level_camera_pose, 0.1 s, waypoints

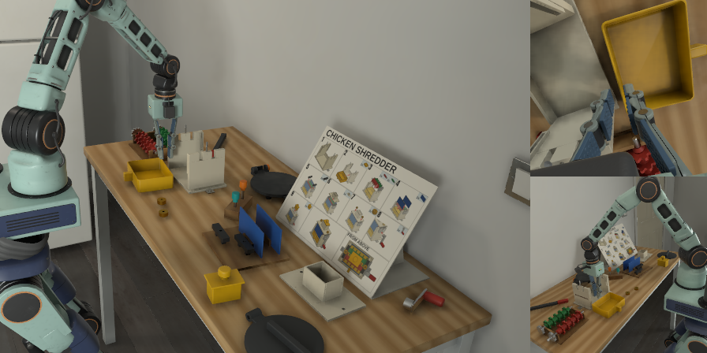R -267 741 1702, 0 100 -1, -91 0 -42, 18. Base. Camera 827, 3 43 90, 100 -7 0
R433685676500600499409500458018 B500500500

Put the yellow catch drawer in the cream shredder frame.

R433691675500600499409500458017
